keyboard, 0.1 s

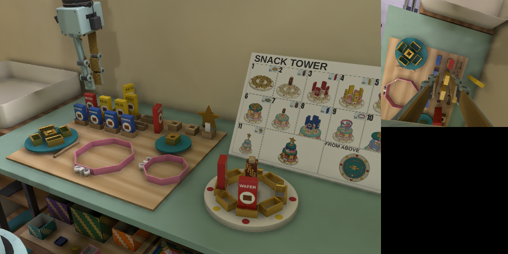R -336 390 1136, 3 100 2, 38 -3 93, 34. Camera 551, -2 45 89, 100 4 0

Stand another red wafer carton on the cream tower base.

> a9 f6 w12 k1 e2
